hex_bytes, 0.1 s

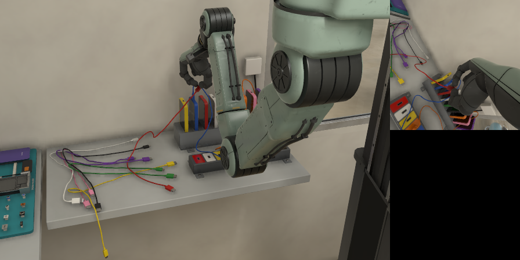R 13 521 1258, 21 96 17, -61 -1 80, 0, tips 23 42 129, 30 66 130, 8 54 76, -14 52 67. Camera 1612, 0 47 88, 100 1 0

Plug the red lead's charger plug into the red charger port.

7CF7A181580F7FF828FF28038157FF8017EA7FA800800800800800800
